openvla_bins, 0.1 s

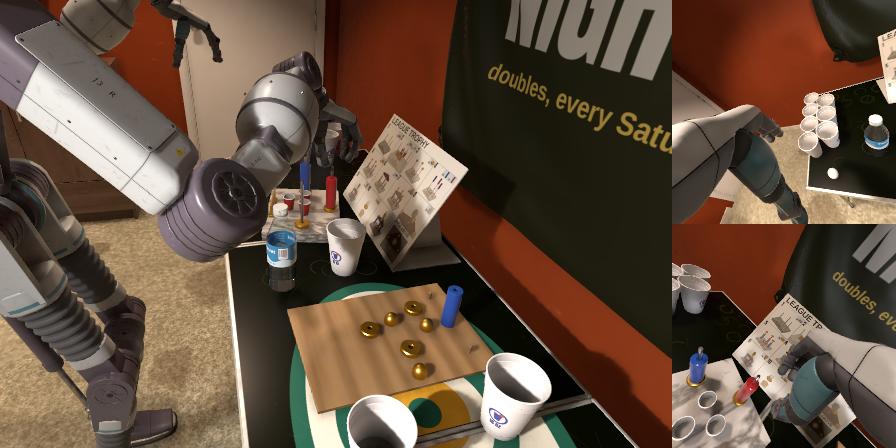R 0 -175 1076, 0 84 54, 82 -31 48, 44, tips 21 26 153, 33 90 155, 9 90 155. L -429 -511 1286, -3 84 54, -69 37 -62, 119, tips 21 14 152, 30 -130 154, 6 -130 154. Base. Camera 624, 5 -85 -52

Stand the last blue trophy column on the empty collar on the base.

140 135 110 128 128 128 95 128 128 128 128 128 128 128 128 128 128 128 128 128 128 128 255 128 128 128 128 128 128 128 128 128 128 128 128
